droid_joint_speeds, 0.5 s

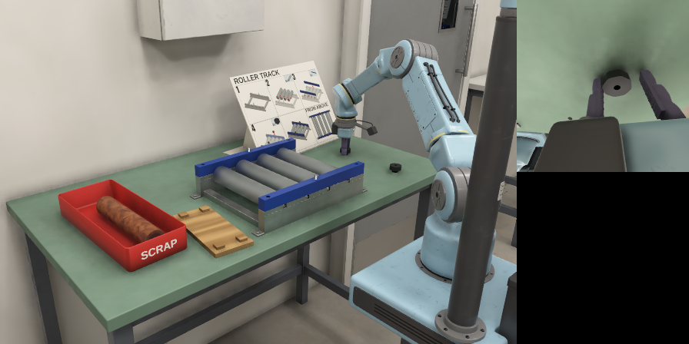R joints 36 52 19 74 -37 66 -62, 625 -273 18, 0 -1 -100, 51 -86 1, 48. Torso joints 479. Base. Camera -399 951 589, 71 -59 -38, -64 -77 -1

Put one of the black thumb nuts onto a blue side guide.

[0.00, 0.00, 0.00, 0.00, 0.00, 0.00, 0.00, 0.88, 0.000, 0.000, 0.000, 0.000]
